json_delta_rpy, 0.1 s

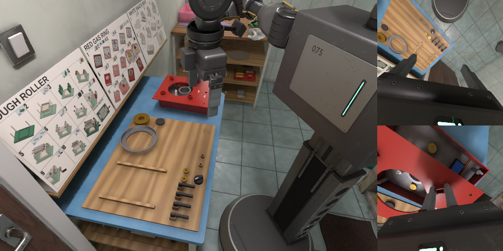R 228 -645 127, 0 0 -100, -98 -19 0, 22. L 455 -48 486, 0 0 -100, 0 100 0, 110. Base. Camera 621 331 779, -24 -69 -69, -94 33 0

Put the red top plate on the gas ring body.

{"right": {"position": {"x": -9.2, "y": -11.0, "z": -1.5}, "grip": 0.00}}
